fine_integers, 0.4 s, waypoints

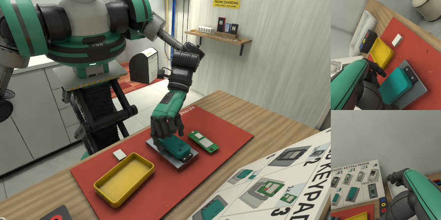R 406 -345 274, 51 66 -55, 86 -39 33, 96, tips 15 -12 123, 21 106 124, 4 106 125, -13 107 122, -28 104 102. L 547 15 52, 34 3 -94, -7 100 1, 46, tips 15 -5 125, 15 -88 126, 6 -44 75, -10 -41 66, -22 -39 60. Base. Camera 871 -253 425, -66 51 -55, 61 79 0
40587,-34492,27432,-20422,-15786,-13403,9600,1495,-1202,12307,2111,10565,12424,395,10633,12532,-1254,10669,12163,-2815,10436,10222,54708,1470,5219,-960,27914,267,4587,1533,-509,12460,1527,-8805,12567,598,-4387,7450,-972,-4054,6592,-2171,-3905,5955,0,0,0

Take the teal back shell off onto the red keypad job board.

40572,-34482,27451,-20423,-15789,-13399,9600,1492,-1200,12307,2112,10562,12425,393,10631,12533,-1256,10666,12164,-2815,10434,10224,54699,1474,5061,-952,27908,266,4012,1533,-909,12460,1527,-8405,12567,598,-4383,7365,-979,-3990,6591,-2131,-3900,5983,-26,20,-5
